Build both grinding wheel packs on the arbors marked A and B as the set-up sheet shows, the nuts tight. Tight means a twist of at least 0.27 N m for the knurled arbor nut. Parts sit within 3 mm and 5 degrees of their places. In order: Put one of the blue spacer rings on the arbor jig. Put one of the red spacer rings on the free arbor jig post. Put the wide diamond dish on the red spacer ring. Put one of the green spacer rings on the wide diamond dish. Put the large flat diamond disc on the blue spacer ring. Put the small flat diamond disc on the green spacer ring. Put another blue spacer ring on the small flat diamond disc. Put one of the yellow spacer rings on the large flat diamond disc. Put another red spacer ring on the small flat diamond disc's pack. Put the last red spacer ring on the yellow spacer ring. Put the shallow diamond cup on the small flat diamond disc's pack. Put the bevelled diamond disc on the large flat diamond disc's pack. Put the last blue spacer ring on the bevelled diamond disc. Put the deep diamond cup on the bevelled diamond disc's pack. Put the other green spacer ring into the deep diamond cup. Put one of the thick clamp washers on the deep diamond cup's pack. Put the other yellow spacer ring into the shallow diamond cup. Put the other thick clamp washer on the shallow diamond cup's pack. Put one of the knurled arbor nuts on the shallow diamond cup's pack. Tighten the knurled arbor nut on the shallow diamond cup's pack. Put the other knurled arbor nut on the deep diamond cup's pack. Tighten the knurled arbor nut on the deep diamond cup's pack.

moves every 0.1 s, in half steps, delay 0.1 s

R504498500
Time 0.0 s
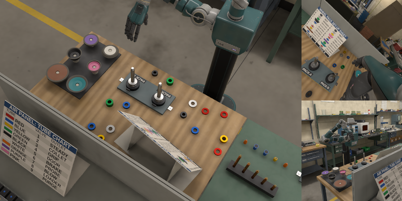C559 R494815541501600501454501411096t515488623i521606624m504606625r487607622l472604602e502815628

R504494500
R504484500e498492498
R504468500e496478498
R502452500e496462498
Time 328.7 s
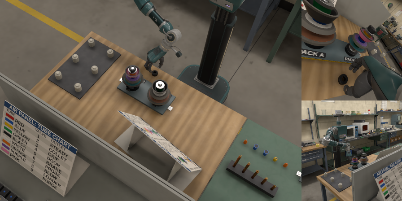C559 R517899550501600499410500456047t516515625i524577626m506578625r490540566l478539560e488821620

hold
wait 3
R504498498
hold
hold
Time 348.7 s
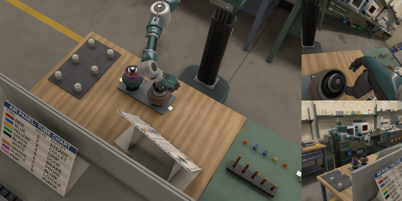C559 R528867496501600500599499511050t515515624i524580626m507580626r490540566l479539560e520811568

R469498545
R485500536e459498537
R497498518e486494512
Re504496498
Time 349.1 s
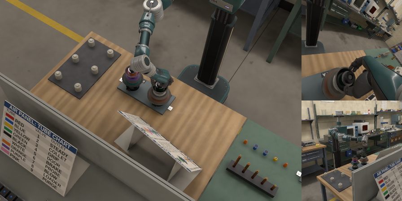C559 R521867502500600500599500511050t515515625i524580626m507580626r490540566l479539560e511812575

hold
hold
R502500502t500506500i500495500m500494500
R504502502
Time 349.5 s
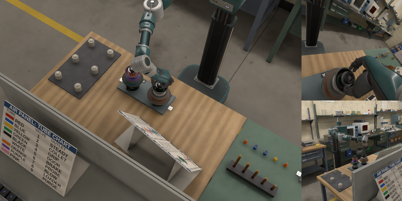C559 R522867502500600500599500511050t515515625i524579626m507580626r490540566l479539560e511811575

Ri500494500m500494500
R504500500500504500500t500505500i500494500m500494500
R504498500500528500500t500504500i500494500m500494500
R502498502500554502500t500504500i500494500m500494500
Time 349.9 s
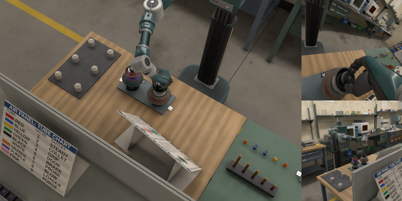C559 R522867502500600500600500509035t515521625i524572626m507571626r490540566l479539560e511811575

R502498504498570502500t500500499i500494500m500494500
R502500504498572500500t501499500i500494500m500494500
R504500502498568498500t501501500i500499500m500498499e454498561
R502500500498562500500t502513498i499495498m499493497r500500499l500500499
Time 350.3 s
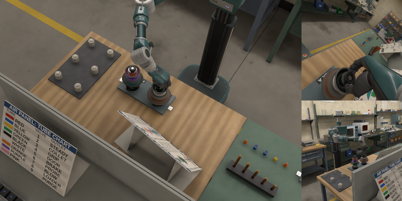C559 R522867502500600500593500464031t514521624i524565626m507568627r490540566l479539560e500814587

R500500500500556500500t502524494i498491497m499489495r500500497l500500497
R502500500500554500500t503530490i498486495m499484493l501500497
R502498500498556500500r500500497
R504498502498556500500t506529491i497485495m499483493r500500497l501501497
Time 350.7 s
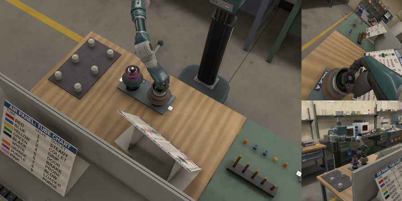C559 R522867502500600500573500431028t512524624i524565625m507568626r490540563l479539557e494812596

R504500504500550500500i497485495
R506500504500542502500t509528491r500500497l500500498
R506500504500532502500t510528491r500500497l500500498e494480510
R506500504500522500500
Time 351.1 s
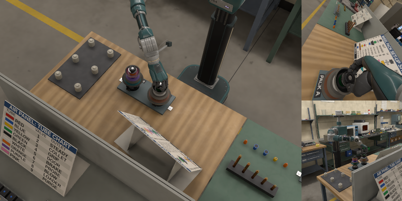C559 R521867502500600499547499412027t510524624i524565625m506568626r490540560l479540554e491809602

R506500504502516500500
R506498504502516500500t510528491r500501498l500501498
R506498502502518502500
R506498502502518502500
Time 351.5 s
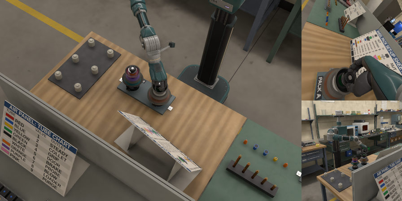C559 R521867502501600499535499406027t511525624i524565625m506568626r491540557l479540552e490806603

R508498502502518500500t510528491i497484495r499501499l500501499
R506498502500520500500
R506498502500532500500
R506498502502544502500t510528491i497484494r500502500e502486494
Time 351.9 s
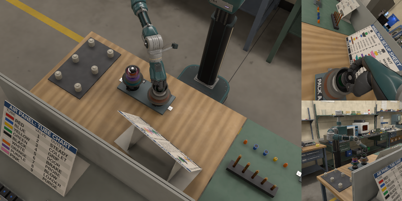C559 R521867502501600499523499403027t512524624i524565626m506568626r490541556l478541551e490805603

R508498502502538500500
R508498502502524500500
R508498502502516500500
R508500502502514502500
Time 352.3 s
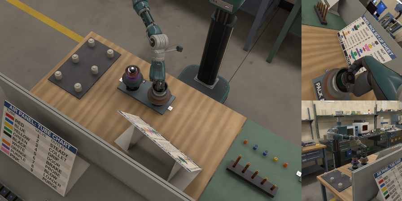C559 R521867502501600499501499400027t512524624i524566626m506568626r490543556l478542551e490803603

R508500502502514502500
R508498502502514500500
R508498502500522500500e504496490
R508498502500532500500t511528491r500500499
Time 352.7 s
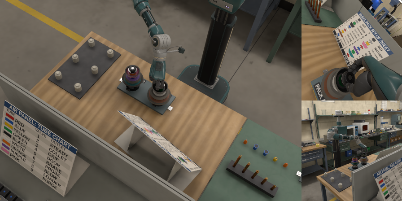C559 R521868502500600500491500400027t512524624i524566625m506568626r490543556l478542551e490803602

R508498502500538500500
R508498502502538500500
R504498502500500500500
hold
